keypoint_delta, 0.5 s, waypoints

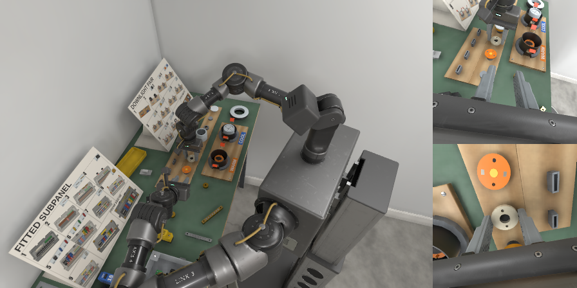R -139 1002 810, 0 100 0, -96 0 29, 41. L -150 863 587, 17 54 82, 98 0 -20, 30. Base. Camera 1024, -2 75 66, 100 2 0

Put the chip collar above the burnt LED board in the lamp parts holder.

R500503501497499500505500496 L500500500 B500500500
